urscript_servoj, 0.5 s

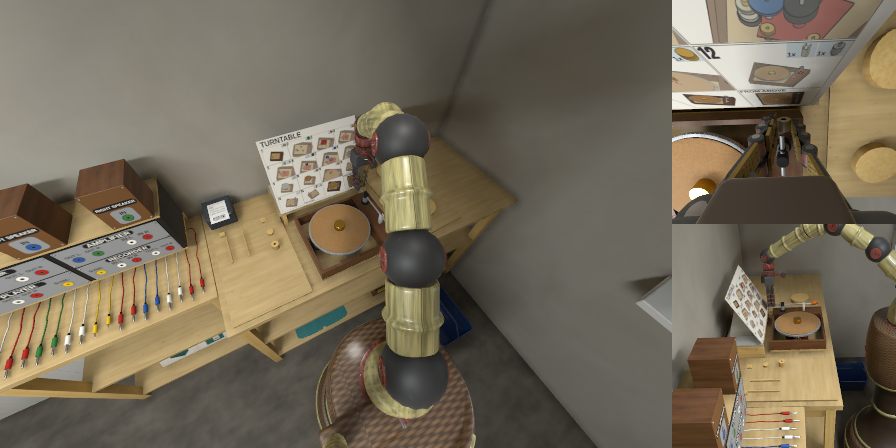R joints 21 47 5 71 0 57 -24, 724 -258 135, -1 0 -100, 5 -100 0, 21. Torso joints 277. Base. Camera 49 158 900, 54 -24 -81, -41 -91 0
servoj([0.3586, 0.8156, 0.0941, 1.2318, 0.0028, 1.0022, -0.4128])
rq_move(214)
set_torso([0.277])
set_base([0.000, 0.000, 0.0000])

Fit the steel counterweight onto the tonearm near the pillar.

servoj([0.3593, 0.8185, 0.0969, 1.2325, 0.0046, 0.9966, -0.4136])
rq_move(233)
set_base([0.000, 0.000, -0.0001])
